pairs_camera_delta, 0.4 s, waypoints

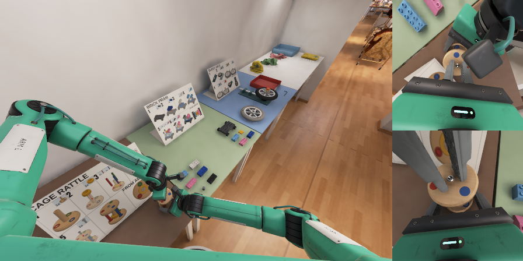R -151 360 749, -73 23 64, 36 -67 65, 75. L -151 304 693, 1 70 72, 5 72 -70, 18. Base. Camera 1604, 0 -70 -71

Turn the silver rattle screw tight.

R: position x=-1 y=+0 z=+0 rotation rx=-0.1 ry=-0.1 rz=+0.0 grip=-10 | L: position x=+0 y=+0 z=+0 rotation rx=+0.1 ry=-12.3 rz=-12.7 | base forward=+0 left=+0 turn_left=+0.0
